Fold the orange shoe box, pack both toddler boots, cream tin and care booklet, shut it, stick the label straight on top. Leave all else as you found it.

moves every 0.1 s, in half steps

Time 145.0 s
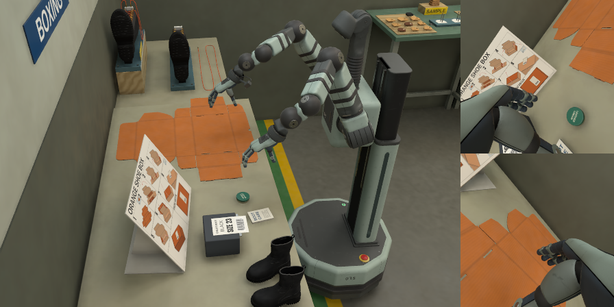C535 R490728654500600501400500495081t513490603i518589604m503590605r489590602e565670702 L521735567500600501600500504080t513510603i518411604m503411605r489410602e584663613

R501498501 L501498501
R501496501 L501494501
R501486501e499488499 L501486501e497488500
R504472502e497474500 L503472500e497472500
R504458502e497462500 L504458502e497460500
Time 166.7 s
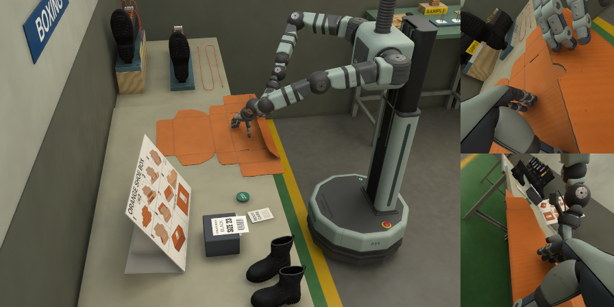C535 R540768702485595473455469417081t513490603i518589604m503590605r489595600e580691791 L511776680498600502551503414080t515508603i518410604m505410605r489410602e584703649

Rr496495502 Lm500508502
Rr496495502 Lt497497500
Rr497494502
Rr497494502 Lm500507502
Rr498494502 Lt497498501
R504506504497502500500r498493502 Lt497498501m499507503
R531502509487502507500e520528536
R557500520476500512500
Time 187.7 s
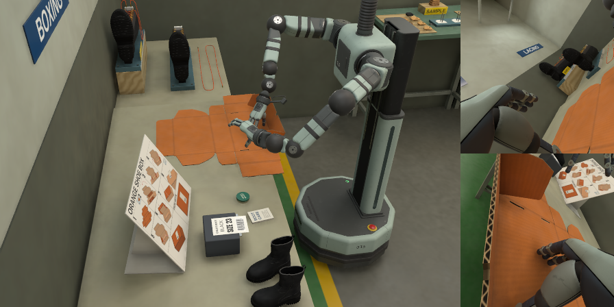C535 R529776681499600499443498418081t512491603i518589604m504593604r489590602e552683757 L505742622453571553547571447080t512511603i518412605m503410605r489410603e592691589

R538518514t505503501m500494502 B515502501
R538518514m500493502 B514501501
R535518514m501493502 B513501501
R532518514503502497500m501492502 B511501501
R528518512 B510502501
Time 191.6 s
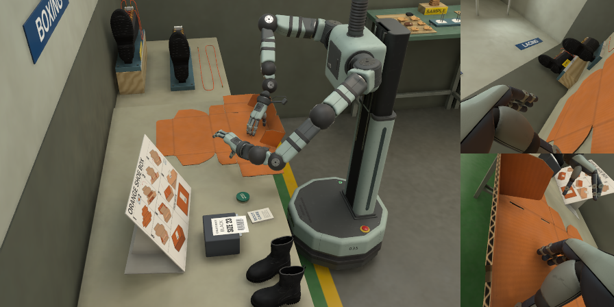C535 R529776681497600499443497418081t513490603i518589604m503590604r489590602e542682756 L491754620453571553547571448080t512511603i518412605m503410605r489410603e577709594

R508516509499500523500t500503501 L497546508
R505516509499500523500t501504502 L498536510
R504516507499500523500t501506502 L498530510
R503516509499500520500m500501500 L497522514
R501516507498498513500 L494512522
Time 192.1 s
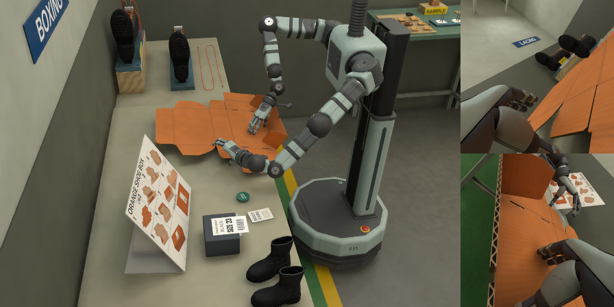C535 R530776681478597498444485418081t513491603i518589604m503592605r489590602e542683755 L490765622453571553547571448080t512511603i518412605m503410605r489410603e577721600

R498516507500498506500 L491504528
Rt500504501m500499501 L488500531
Rt500503501m500498501 L491500531
R497516506500500500500 L491500531
R497516506500500497500m500498501 L491498528
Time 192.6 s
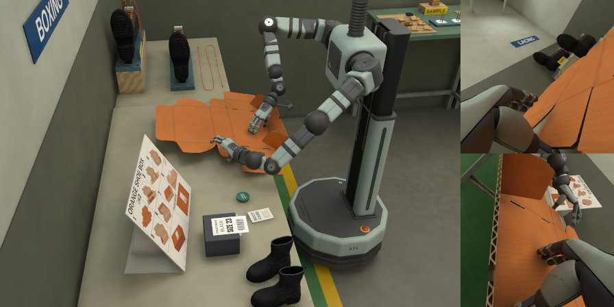C535 R530776681474597497445483418081t513490603i518589604m503591605r489590602e542684755 L487766629452571552548571448080t511513602i518412605m503410605r489410603e575719602

R498516507502500487500m500498501 L494496525
R497516506502498479500 L497492520499500499500t504495502
R497516506502498476500t500505501m502498501e500506508 L498494513t506494503
R498518504502498476500e500508508 L495488518495502494500t507494503
R500518506502498476500e500510508 L492478529486500485500t507495502
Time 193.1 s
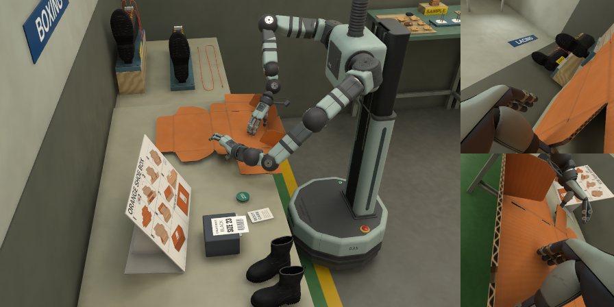C535 R529776681490600499443494418081t513489603i518589604m502591605r489590602e542682756 L486765632454573551548569446080t510511603i518412605m503410605r489410603e573714601

R501518504501498480500 L489466538477500478500t506496502
R503518506500498489500 L489468541474498475500
Rm502497501 L487472545475498477500
Rm503497501 L489480546478498480500t501499500
Rm503496501 L489486549481500482500t499500500
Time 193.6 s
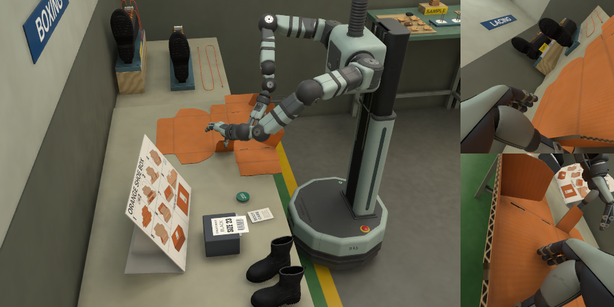C535 R529776681498600499443498418081t513490603i518589604m503591605r489590602e542682757 L484758643470589534560546434080t516508604i518412605m503410605r489410603e566688605

L489494552481500482500
L489500552482500484500t498501500
Rm503496502 L490506551485500487500
L492512549486500488500t498501500
Rt499505501 L492518549488500490500
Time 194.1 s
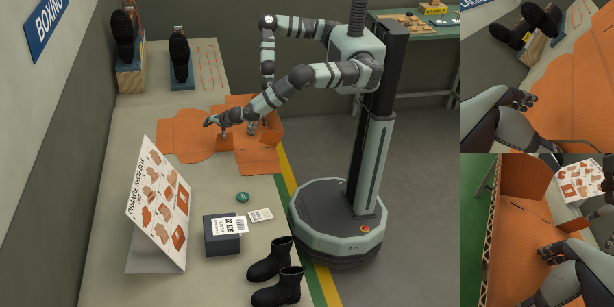C535 R529776681498600499442498418081t514490603i518589604m503591604r489590602e542682757 L481759655482596520565527428080t514511603i518412605m503410605r489410603e560680617

Rm503495502 L493524545489500491500
L495530541493500493500t499499500
Rt498505501 L493534534496500496500
L495538527497500497500
Rm502494503 L497536520t500498501
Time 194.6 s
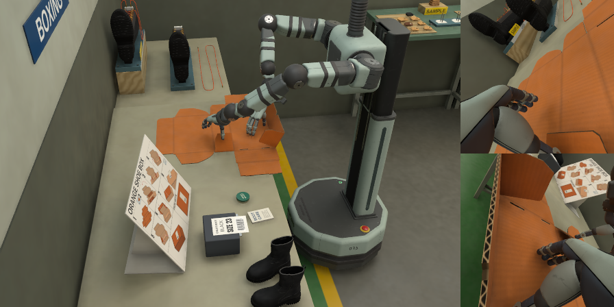C535 R529776681498600499442498418081t514490603i518589604m503591605r489590602e542682757 L480767665488598514566518427080t513512603i518412605m503410605r489410603e557685627

L500534514
L500528508
Lt500498501
L500504500500500500500
Rt498505501 Lt500497501
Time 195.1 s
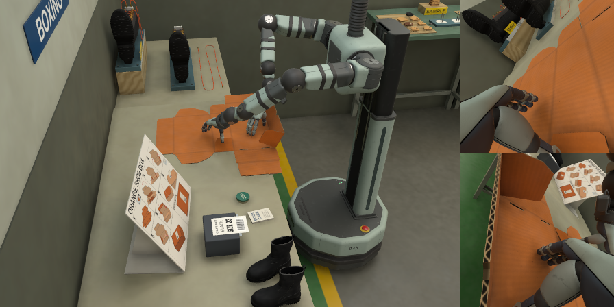C535 R529776681498600498442497418081t513490603i518589604m503590606r489590602e542682757 L480772667488598513566517427080t512511603i518412605m503410605r489410603e556690629

Rm502494501
Rt497505501
hold
Lt500497501
R507518504504498496500m503493502
hold
L501500499t501497501
R507496504 L502482493
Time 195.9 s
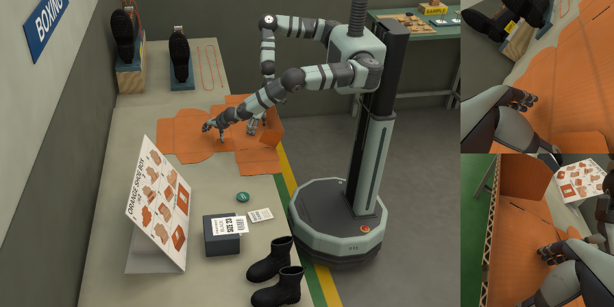C535 R529776681498600498442497419081t513490603i518589604m503590605r489590602e542682757 L480772667489599513566517427080t512511603i518412605m503410605r489410603e556690629

R505468506 L502456484
R489446524497496500500t499501500 L506434480
R470436553490498507500t501496500m499502499 L513428482t500499500
R460438574486498508500t502495499m498505498 L516430485503500503500t500501500
R454440579484496509500 L516432488503500503500t500502500
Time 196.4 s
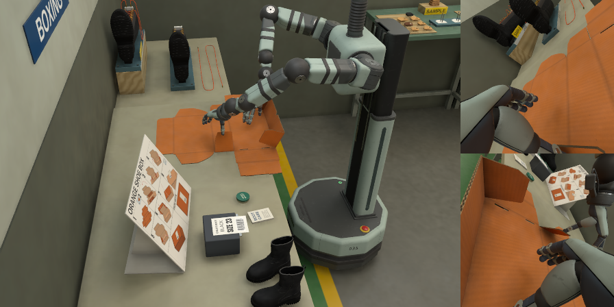C535 R523764690496600494444493418081t511490603i518589604m505586606r489590602e546674771 L481758663488598514566519427080t513508604i518412605m503410605r489410603e559676625

R451446579484498512500t501499500m498503499e542498606 L520440489
R448452579483500514500 L528448495500498500500t500501500
R444460578481504515500 L554468507497496497500
R438470580480506516500m500501500 L581490525495494494500
R435480580478510518500 L597506535493492493500
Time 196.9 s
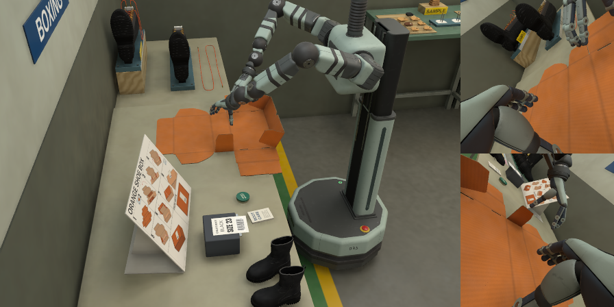C535 R508752710483596478445472421081t512490603i518589604m503589605r489590602e558676795 L492748663488599512568517428080t513510603i518412605m503410605r489410603e565660623

R434490582475512521500 L598512540492490491500e522450518
R431494579477514522500 L593518547492490491500e515462524
R430496580477514522500 L585524555492492491500
R430494577475514521500 L575532564492492491500
R431496579475514521500 L564540571493490493500
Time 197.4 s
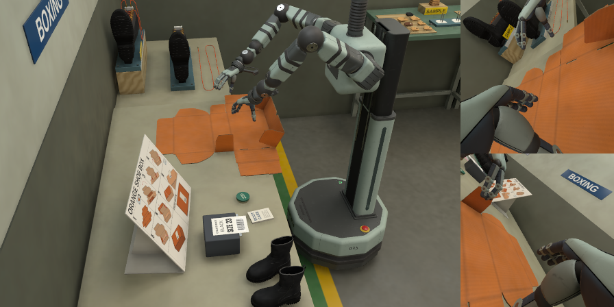C535 R489750731463584461444446437081t512490603i518589604m503590605r489590602e566686805 L515753676495600504574507434080t513510603i518412605m503410605r489410603e569650631

R431494576477514522500 L557548572496490493500
R433494574477514522500 L553556571496492493500
R455494548484510515500 L538564552496494496500
R482496519493504507500 L522572529497498497500
L510562510
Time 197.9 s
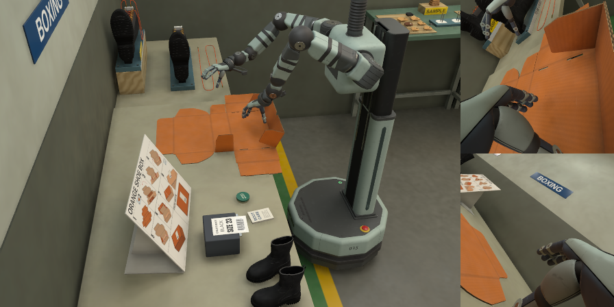C535 R475749745448571452448429452081t512490603i518589604m503590605r489590602e565695804 L526769691500600500579500438080t513510603i518412605m503410605r489410603e562658647

L506546500500500500500
L503532497
L501530499
L501520499
hold
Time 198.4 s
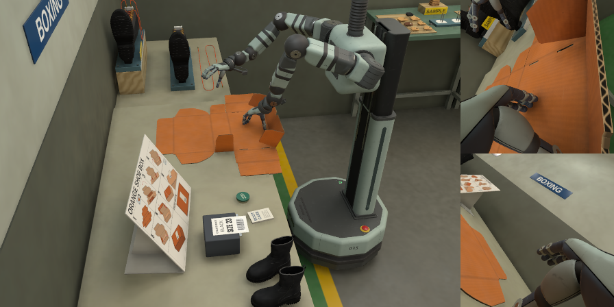C535 R475748745448571452448429452081t512490603i518589604m503590605r489590602e565695804 L527776692498600501579502439080t513510603i518412605m503411604r489410603e559665648

L503516497
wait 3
Lt500499500m500497501
R500498497 Lm500497502
Lm500496502
hold
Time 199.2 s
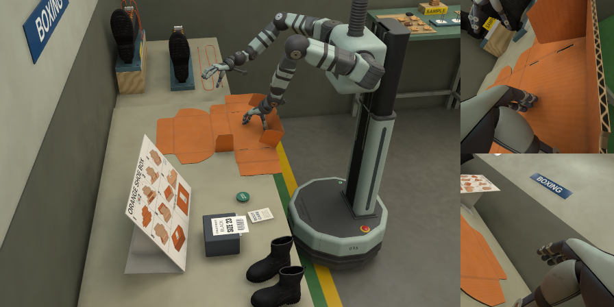C535 R475748745448571452448429452081t512490603i518589604m503590605r489590602e564696804 L527776692497600501579503439080t513511603i518412605m503412605r489410603e559665648

hold
Lm500495501
hold
hold
Lt500498500m500494500
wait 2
Lt500497501m500494501
Lt500496501
Lt500495501m500494500
Lt500495502m500493500
Lt500495501
Lt500497501
R500502500 Lt500498500
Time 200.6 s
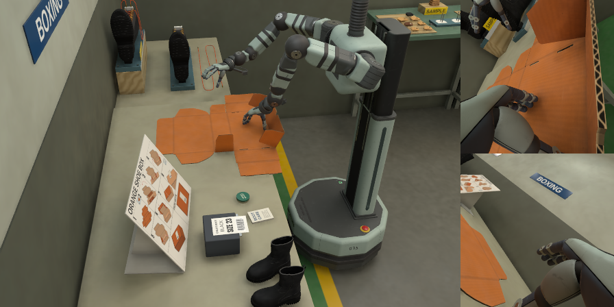C535 R475748745448571452448429452081t512490603i518589604m503590605r489590602e564696804 L527776691497600501579503439080t513508603i518412605m503411606r489410603e559665648

R503518500500502500500 L501520499
R506540500500504500500e499528496 L501522499m500493500
R504554496 L503522497496500501500m501492499
R500556492 L504520499494500511500
R497548491 L506518497494502517500t501496500
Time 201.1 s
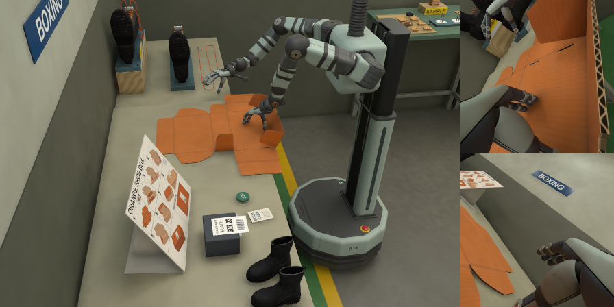C535 R476758744447571453447429453081t512490603i518589604m503590605r489590602e563702802 L527776692493600500579505439080t512510603i518412605m504405605r489410603e559665649

R499536490 L506518497495502521500m500499500
R500526492 L506516495498502524500t501495501m500501500
R500524492 L504516496498502524500m500502501
R498518486 L502516496498500518500m500504501
R497508473 Li500498499m500505501
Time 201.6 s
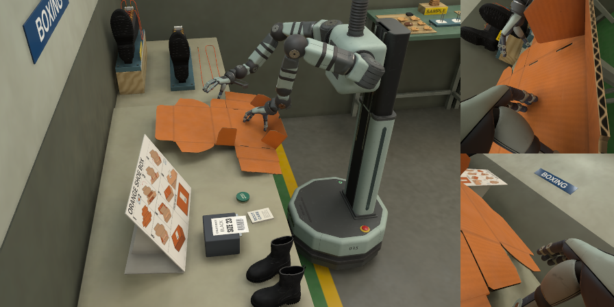C535 R476765742447570452447429453081t512490603i518589604m503590605r489590602e561707798 L527776692475597497577517438080t513511602i518412605m504405605r489410603e559667652

R497502467 Lm499506501
R497500465 Lm499507501
R497500467 Lm499508501
R497500470 Li499497499
R498498472t503502501 L500518494502502493500i500496499m500509502
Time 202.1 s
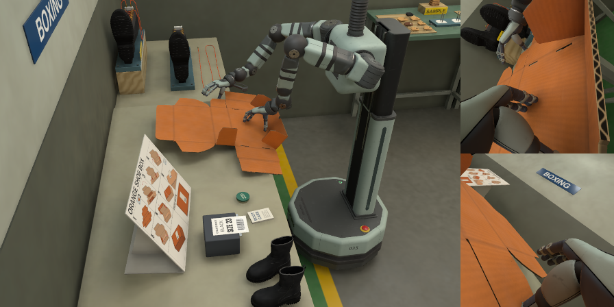C535 R475766735447571453447429453081t508487602i518589604m503590605r489590602e558708795 L527776692475597496577518438080t513512602i517413605m503407604r489410603e559667653

R499494479501500499500t505503502 L497518494503502483500
R500494483t508504502 L497518494505500479500i500497499m501508502
R502492484502500496500t509505502 L499520496505500479500i500499500m502508502
R498484477506500489500t510504502 L500520494505502476500
R497472467516500479500t511503502 L503520494505502476500i500501500
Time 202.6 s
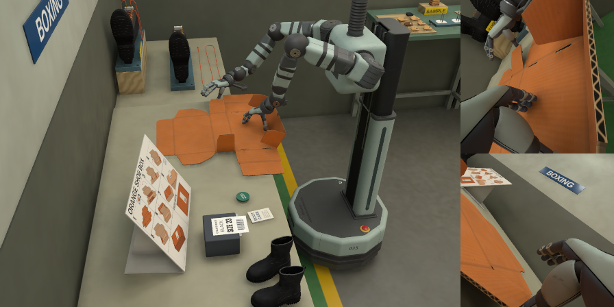C535 R474764732449573454446431451081t509490603i518589604m503590605r489590602e557704794 L526776692490600498579506439080t512513602i517410604m502409605r489410603e559665650

R497468459521498475500 L506520495505500485500m502508502
R498472455521496475500t506502501 L509520495
R498480455520490478500e478456474 Lm502509503
R500484453519486482500t501501500 L507520496
R501488452517484484500t499501500
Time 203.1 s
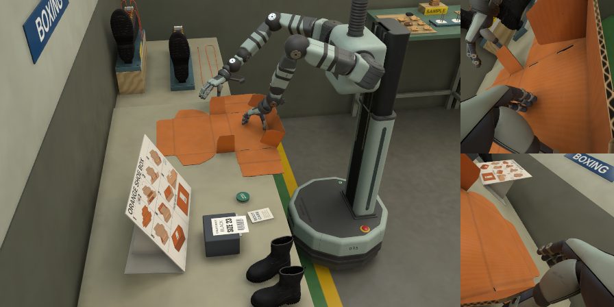C535 R474758721468589467438454436081t518491604i518589604m503590605r489590602e552690790 L526776692498600501579503439080t513510603i517411604m503409604r489410603e559665648

R503494451516482485500t498500500 L507520496497502494500
R504500449515482486500t497499500 Lm501509503
R506502451514482489500t497499500 Lm501510503
R507508452513482490500t497500500 L510520496
R507512452513484490500
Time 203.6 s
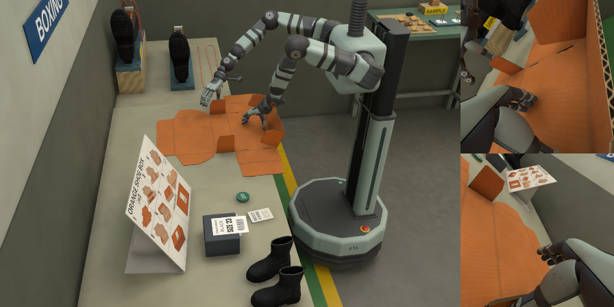C535 R476758709483596476446471421081t514489603i518589604m503590605r489590602e547685777 L526776692497600501579503439080t513510603i517411604m503410605r489410603e559665648

R507518455512486492500t498501500
R506522456510486493500
R504528461509490495500
R504532463507496496500
R504536472 Lt500496501m502511503
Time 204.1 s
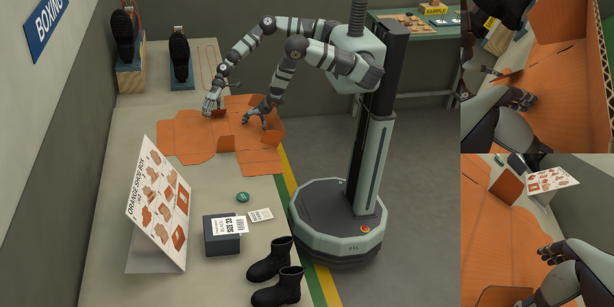C535 R478765699491598483452481414081t512489603i518589604m503590605r489590602e543687765 L526776692497600501579503439080t513510603i517411604m503409605r489410603e559665648

R502536479503500500500 L509518497
R500534486t501502500 L500498503497506497500
R502530490t501502500 L490472512499514499500
R502520496t501503500 L474468522499522499500t499499500
Rt500503501 L462478527497530497500t500502500m499496498
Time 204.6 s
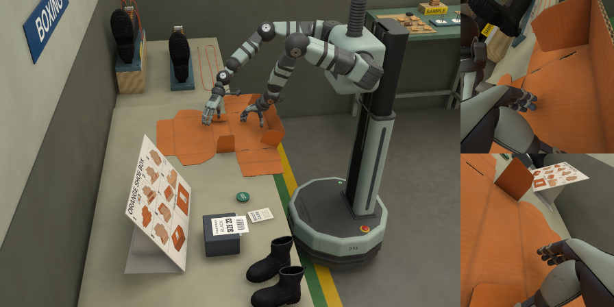C535 R478772695491598485452483414081t513489602i518589604m503590605r489590602e542692761 L523772694497600501574503433079t513507603i517411604m505420608r489410603e560662648

Rt500505502 L461496526496532496500t500503500m499492498
Rt501506502 L463504522499530496500t500503500m499491498
L477514513500520497500
L491522505
R504504499t501507501 L500528500
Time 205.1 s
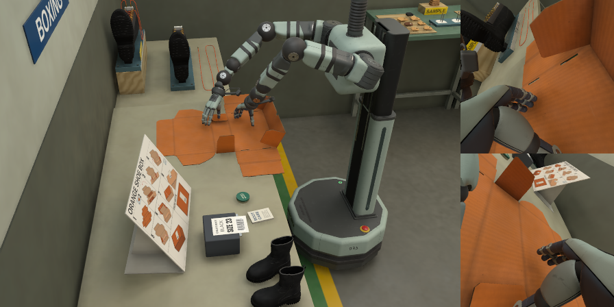C535 R478772695492599485452483414081t513490603i518589604m503590605r489590602e542692760 L516774699500600500558500419080t513510603i517411604m504411606r489410603e558669650

L501530499
Rt501506501 L503524497
Rt502503500 Lm499498500
Rt502500499
Rt502500500 Lm499498501
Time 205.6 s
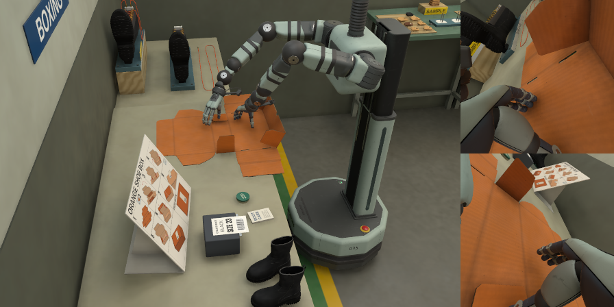C535 R478772695491599485452483414081t512493603i518589604m503590605r489590602e542692760 L515776700498600502558503419080t512511603i517411604m504412604r489410603e557671650

Rt502501500 Lm498497501
Rt502502501
hold
Lm498496502
hold
Rt503502501 Lm498495502
hold
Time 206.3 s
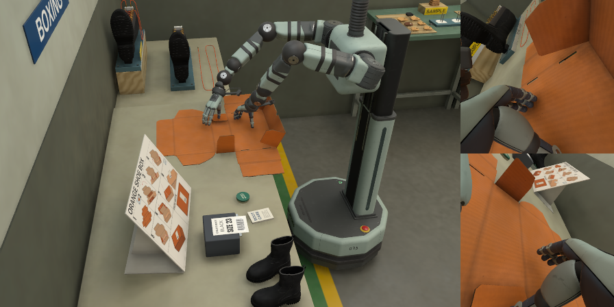C535 R478772695491598485452483414081t512492603i518589604m503590605r489590602e542692760 L515776700498600502558503419080t512511603i517411604m504412605r489410603e557671650

Lt501499500m498494501
hold
hold
R504496496501494501500t502508502i500496501m500498500r500498500 Lm497493500
R506484492504486502500t501510502i500493501m500495500r500495500
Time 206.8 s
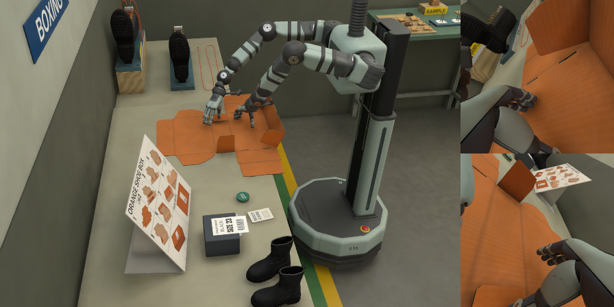C535 R479771694491599486455484412080t514495604i518587605m503589605r489589602e542692760 L515776699497600503558504419080t513511603i517411604m504412606r489410603e557671649

R506476497506482503500t500508501i500493501m500495500
R505476509506482503500t499504500i500494500m500495500r500496500 Lm497493500
R507478519506484503500t499502499i500495500m500495500r500496500 Lm497493500
R506480521506484503500t499503499i500495500m500495500r500495500 Lm497492500
R505484523506482503500t500504500i500495500m500495500
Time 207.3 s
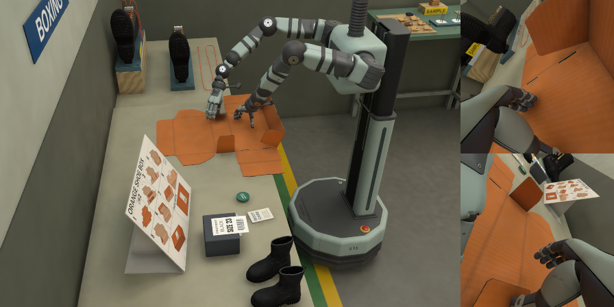C535 R480766697490599490468487406065t513502604i518578605m503582605r489582602e542686760 L515776699498600503558504419080t513510603i517411604m504411605r489410603e557671649

R504486524506482503500t500506500i500495500m500495500r500495500 Lt501499500
R502488526507482502500t500506500i500495500m500495500r500495500 Lt501498500m496492500
R503490527507482502500t500505500i500495500m500495500r500495500
R503492530507482504500t500504500i500495500m500495500r500495500 Lt500497501
R503494530507482504500t500504500i500495500m500495500r500495500 Lt500495501m498499500
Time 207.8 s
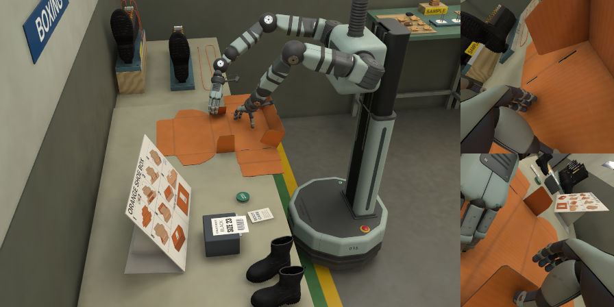C535 R481762705488599494486493401049t513510604i518570605m503573605r489574602e543682762 L515776699498600502558503419080t513511603i517411604m502404605r489410603e557671650

R503496530506482503500t500504500i500495500m500495500r500495500 Lt500494501
R503500530506484503500i500495500m500495500r500495500 Lm499502500
R503504533507484502500t500503500i500495500m500495500r500495500 Lt500495501m500503501
R502504531507484502500t500503500i500495500m500495500r500495500 Lm500505501
R501502521504488502500t500503500i500495500m500495500r500495500 Lm500506502
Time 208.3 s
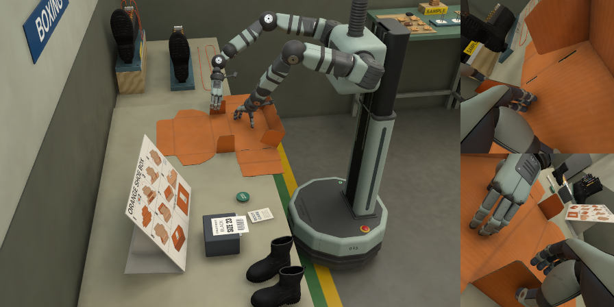C535 R482762712487599498501498400037t512514604i518562605m504566605r490567602e543681763 L515776699498600501558502419080t513510603i517411604m502405604r489410603e557671650

R501500513t500504500i500495500m500495500r500495500 Lm500507502
R500500508i500495500m500495500r500495500 Lm501508502
R501502507t500504500i500495500m500495500r500495500 Lm501509502
R501502507t500504500i500495500m500495500r500495500 Lm501510502
R501500507t500504500i500495500m500495500r500495500 Lm501510503
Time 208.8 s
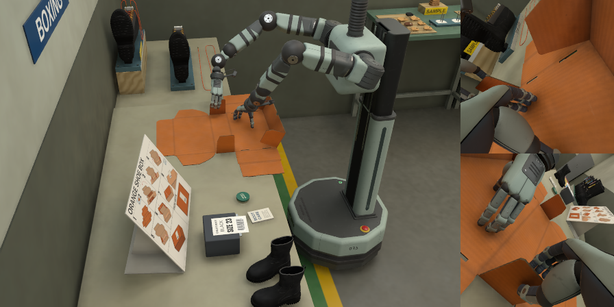C535 R482763715486599498502498400026t513519604i518556605m504559605r490560602e543681765 L515776700498600501558502419080t513511602i517411604m502405604r489410603e557671650

R500498506t500504500i500495500m500495500r500495500 Lm501511503
R500500506t500504500i500495500m500495500r500495500 Lt499494501m501512503
R501500507t500504500i500495500m500495500r500495500 Lm501513503
R501500507t500504500i500495500m500495500r500495500
R501500507t500504500i500494500m500495500r500495500 Lm501514503
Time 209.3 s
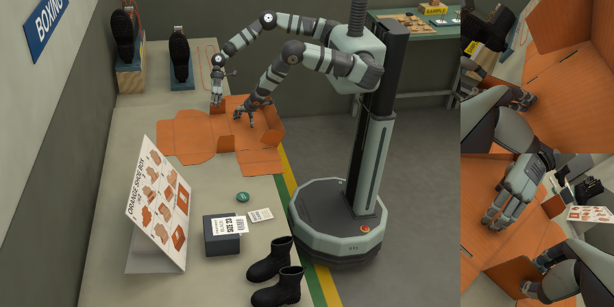C535 R482762716486599498502498400013t513524605i518549606m504552605r490553602e544681766 L515776700498600501559502419080t513510603i517411604m503406604r489410603e557671650

R501500507t500505500i500494500m500495500r500495500 Lt499495501m502515503
R501500507t500505500i500495500m500495500r500494500 Lm502515503
R500500506t500505500m500495500r500494500 Lm502516503
Rt500505500m500495500r500494500
R501500501t500501500i500498500m500499500r500495500 Lm502517503
